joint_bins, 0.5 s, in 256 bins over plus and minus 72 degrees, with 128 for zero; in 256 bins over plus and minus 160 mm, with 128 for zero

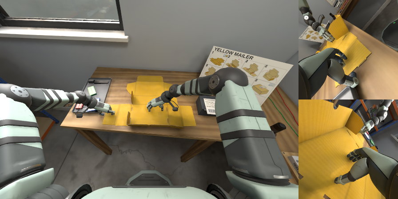R joints 110 3 10 79 -31 -26 -75, 522 -41 14, 3 1 -100, 0 100 1, 70, tips 11 -4 104, 17 79 105, 3 78 105, -10 80 102. L joints 111 35 8 80 -22 -45 -104, 492 265 0, 2 -5 -100, -1 100 -6, 30, tips 13 -10 91, 13 -68 91, 5 -37 63, -9 -34 56. Torso joints 746. Base. Head 0 52. Camera 126 1 623, 62 0 -78, 0 -100 0

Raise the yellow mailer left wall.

128 128 128 128 128 128 128 212 128 128 128 128 128 128 128 128 128 128 128 128 129 126 129 131 129 131 129 95 128 128 128 128 128 128 128 128 128 128 128 128 128 128 128 128 128 128
